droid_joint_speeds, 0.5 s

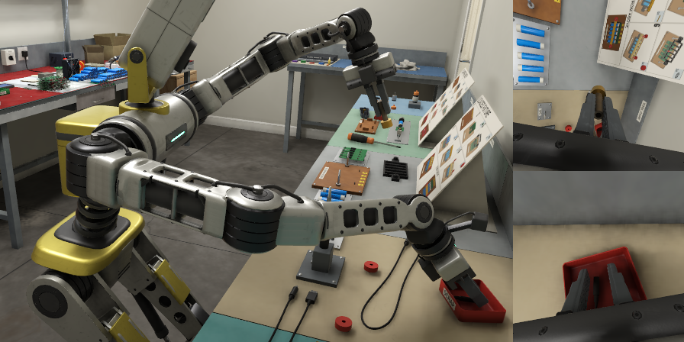R joints 85 16 -91 52 -117 48 37, 724 -105 28, 68 12 -73, 17 -99 0, 28. L joints 127 42 -99 84 -82 90 123, 535 234 277, 42 1 -91, 90 -14 42, 11. Torso joints 276. Base. Camera 465 -912 517, -18 92 -35, 98 21 5

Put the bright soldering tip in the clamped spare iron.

[0.20, 0.10, 0.05, 0.31, 0.05, 0.29, 0.11, 0.75, 0.00, 0.00, 0.00, 0.00, 0.00, 0.00, 0.00, 1.00, 0.000, 0.000, 0.000, 0.000]
